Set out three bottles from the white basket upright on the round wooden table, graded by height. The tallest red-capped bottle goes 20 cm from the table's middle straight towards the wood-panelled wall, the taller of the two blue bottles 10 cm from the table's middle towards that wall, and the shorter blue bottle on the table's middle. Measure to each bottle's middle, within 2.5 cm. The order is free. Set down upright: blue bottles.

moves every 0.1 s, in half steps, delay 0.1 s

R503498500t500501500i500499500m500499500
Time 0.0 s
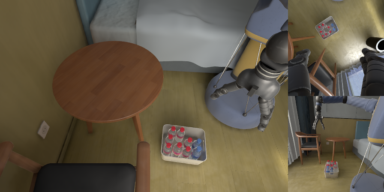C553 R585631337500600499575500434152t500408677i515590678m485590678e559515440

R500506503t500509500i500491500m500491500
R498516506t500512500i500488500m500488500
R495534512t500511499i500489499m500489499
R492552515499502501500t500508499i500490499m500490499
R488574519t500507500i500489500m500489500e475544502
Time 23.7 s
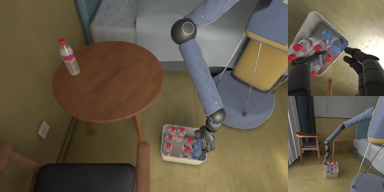C553 R596775363502600497547496412048t500464677i515535678m485535679e550620437

R499520499
R499534499
R499544499
R499544499e519532493
R500536497t500503500i500497500m500497500e517526493
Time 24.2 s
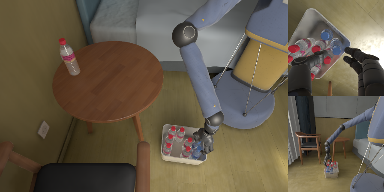C553 R595782363502600497547497412048t500464677i515535678m485535679e552625437

R501526499t500505499i500496499m500495499e511522499
R500520503t500502500i500497500m500497500e508518499
Rm500499500
hold
R500498500
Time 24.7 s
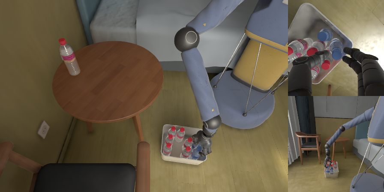C553 R595789363502600497547497412042t500467677i515532678m485532678e555629435

Rt500504500i500496500m500495500
Rt500505500i500495500m500494500
Rt500505500i500495500m500494500
Rt500505500i500495500m500494500
Rt500505500i500495500m500494500
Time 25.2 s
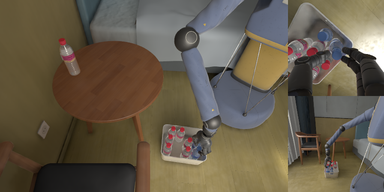C553 R595790363502600497547497412032t500472677i515527678m485526678e555629435

Rt500505500i500495500m500494500
Rt500505500i500495500m500498500
Rt500502500i500495500
Rt500499500i500495500m500500499
Rt500505498i500497499m500494498
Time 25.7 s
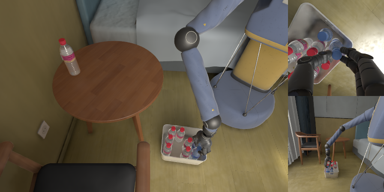C553 R595789363502600497547496412023t500477677i515521678m485523679e555629435

Rt500514495i500492497m500488496
Rt500517494i500490496m500486496
R501496501
R501490501t500515494i500489496
R500480500t500515494
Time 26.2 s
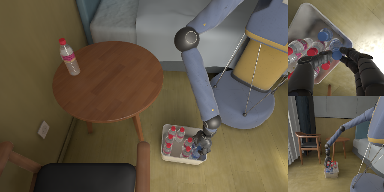C553 R595789363502600497547497412019t500479676i515520678m485521678e555629435

R500468497t500517493i500488495m500485495
R501458499t500519493i500486495m500484494
R500446500t500521491i500485494m500482493
R501440501e483466504
R501440499e486460498
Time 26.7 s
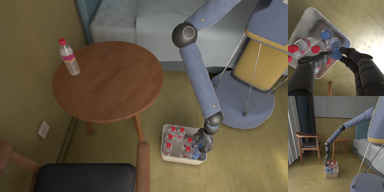C553 R595780363501600497547496412019t500479676i515519678m485521678e552624437

R501444499
R500456500
R500466500
hold
hold
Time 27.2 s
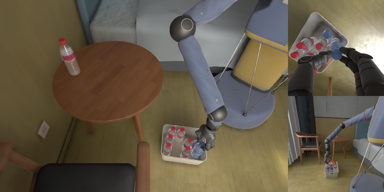C553 R595769363502600497547496412018t500479676i515519678m485521678e548616438

hold
R500494500
hold
hold
hold
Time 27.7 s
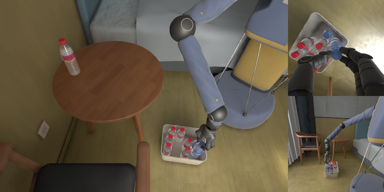C553 R595769363502600497547496412018t500479676i515519678m485521678e548616438

hold
R501482499
R500468500
R500448500
R503434500e486460504
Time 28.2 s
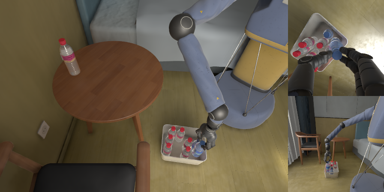C553 R595764363502600497547496412018t500479676i515519678m485521678e546613439

R500412500e482444505
R496396502e478434510
R488388505e475430516
R481388507e473430524
R472388510e471428533
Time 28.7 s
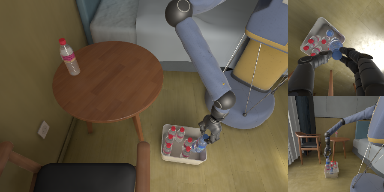C553 R593742364501600496547496412018t500479676i515519678m485521678e541599441

R467390513e474426533
R461390516e474426538
R460390515e473430543
R457392515
R454396516e479436548
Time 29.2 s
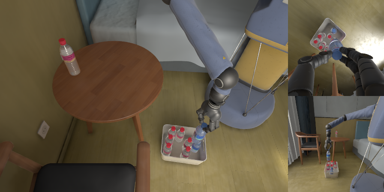C553 R583713367502600496547496412018t500479676i515519678m485521678e534579452

R453394517e483434546
R454394518e486436546
R454394518e487438548
R454398518e490442547
R450396517e492442549
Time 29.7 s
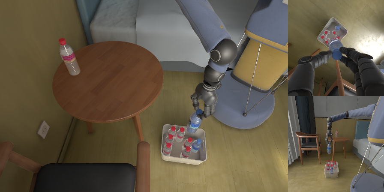C553 R571687373502600496547496412018t500479676i515519678m485521678e529561465

R449396519e493444550
R450398520e495448551
R449398521e497450548
R447400520e499454547
R446402522e500454548
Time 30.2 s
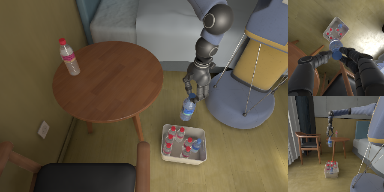C553 R557660378502600496547496412018t500479676i515519678m485521678e527546480

R445402523e503456545
R442404523e504458544
R438408525e504460544
R432412528500500500500e506460545
R425420533e517438542
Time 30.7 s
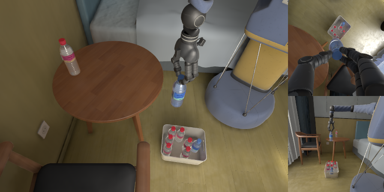C553 R540636385502600496547496412018t500479676i515519678m485521678e528534493

R420432539e526422537
R415440542e522440536
R411448544e509472535
R406460545e502490531
R405466547e499496526
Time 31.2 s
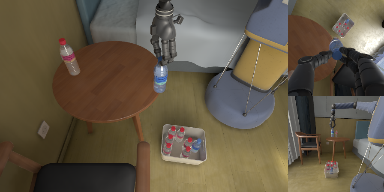C553 R518621395503600496548495412018t500479676i515519678m485521678e532520505

R404468548e499500523
R405470547e498502517
R407474548e499502510
R404476548e499502504
R404480548e497506500
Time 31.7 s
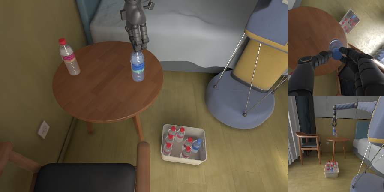C553 R491615408503600496548495412018t500479676i515519678m485521678e532519512

R402484550e497508495
R402490550t500519492i500485494e496510486
R402492550e496512478
R404496548e495516472
R404502548e494524465
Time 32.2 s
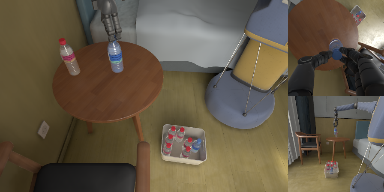C553 R464613421503600496547495412018t500479676i515519678m485521678e531520511

R404512548500500503500e490530457
R407520548e488536447
R411530546e486546440
R413542543e486560431
R426554536e486566431
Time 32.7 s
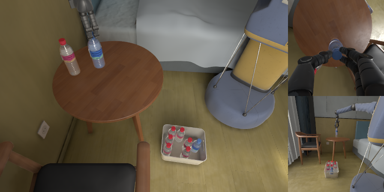C553 R438620434503600496548495412018t500479676i515519678m485521678e529527501

R438560531
R459558522
R478552513
R493540505
R501526501
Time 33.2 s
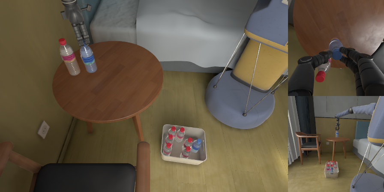C553 R425636440503600496548496412018t500479676i515519678m485521678e526540490

R504510501
hold
hold
hold
hold
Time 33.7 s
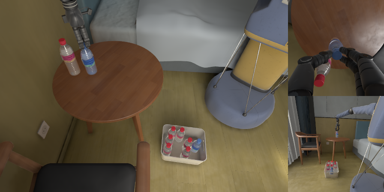C553 R425639440502600496548496412018t500479676i515519678m485521678e525543491

hold
hold
R506498502
R506502502
R504504501
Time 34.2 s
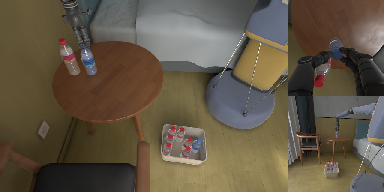C553 R425639441502600496548496412018t500479676i515519678m485521678e525543492

R506502500
R506502500
R506502502
R504492501
hold
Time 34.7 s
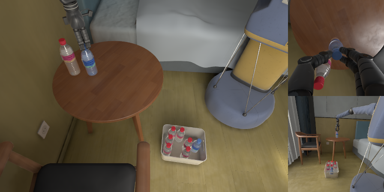C553 R425640441502600496548496412018t500479676i515519677m485521678e525544492

hold
hold
hold
hold
hold
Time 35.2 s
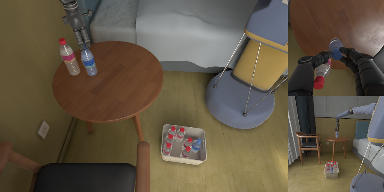C553 R425640440502600496548496412018t500479676i515519677m485521678e525544492

R506496502t500510497i500493498m500490497
Rt500501500i500499500m500499500
Rt500499500i500501500m500502500
Rt500498500i500503500m500503500
Rt500497499i500503499m500503499
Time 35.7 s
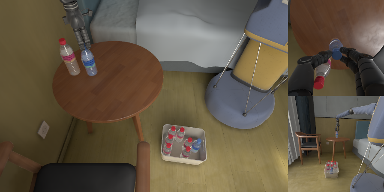C553 R425640441502600496548496412022t500477677i515521678m485523679e525543492

Rt500495499i500505499m500505499
Rt500496500i500506500
Ri500506500m500502500
R506490500t500492500i500509500m500507500
R510480498t500492500i500508500m500507500
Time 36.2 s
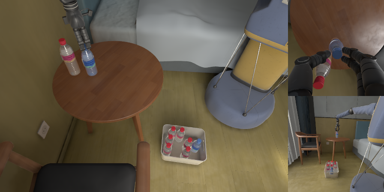C553 R425640441502600496548496412033t500472676i515528678m485528678e525544492

R520464496
R531450492
R549442487
R571444477
R590456470
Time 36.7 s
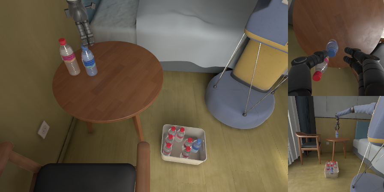C553 R432629438501600496548496412048t500464676i515535678m485534678e526536498

R603472465e506470553
R607488464e504482547
R608502462e499496537
R607516461e496506531
R605528462e494512524
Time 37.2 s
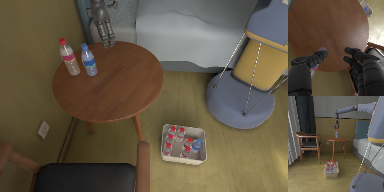C553 R459626428501600497548497412048t500464676i515535678m485534678e528527515

R605536462e494516516
R603542465
R600544466
R598548464500500497500
R597552466e491524489
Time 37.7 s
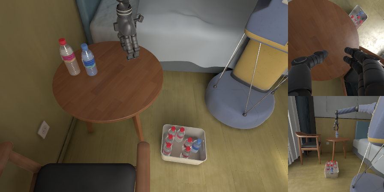C553 R486636419501600496548496412048t500464676i515535678m485534678e527530521

R597552466e492522485
R596552467e492524482
R597554466e491526476
R594554466e491526471
R594552466e492526464
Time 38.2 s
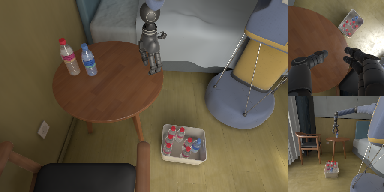C553 R511651409501600497547497412048t500464676i515535678m485534678e525535517

R593554467e492528461
R592556469e493528459
R592560469e494530452
R589562469500500500500
R586568472
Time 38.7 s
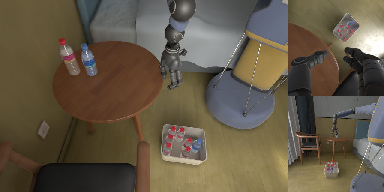C553 R535667401501600497547497412048t500464676i515535678m485534678e524540505

R581574472
R575578476e497546446
R571580477e501544442
R570584479e501552442
R565588480e501562445
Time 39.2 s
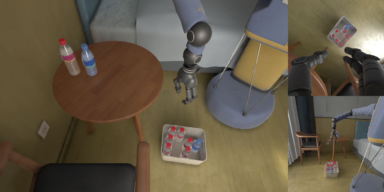C553 R555688394501600497547497412048t500464676i515535678m485534678e524551489

R561590482e504564445
R558590482e507566444
R557594484e509568444
R556594485e514568443
R557594484
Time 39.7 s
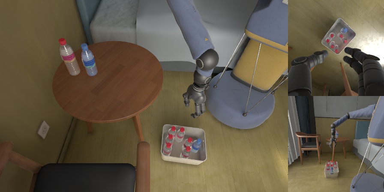C553 R571714389502600498547497412048t500464676i515535678m485534678e526567472

R556592482
R554596484
R553596485e524578452
R553596485e527574452
R551596484e530580454
